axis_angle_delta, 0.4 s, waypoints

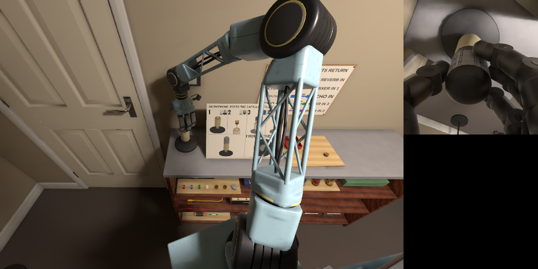R 685 32 1001, 1 0 -100, -99 -15 -1, 46, tips 0 -37 176, 30 11 178, 0 32 178, -30 13 178. Camera 16 176 1623, 66 -24 -72, -34 -94 0

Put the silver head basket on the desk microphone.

position: 0.0 0.1 -0.2; rotation: 0.00 0.00 -1.00 36.6; gripper: 3.1; thumb: 0.0 1.2 -0.2; index: 0.0 -0.3 -0.1; middle: 0.0 -0.6 -0.1; ring: 0.0 -0.7 -0.2
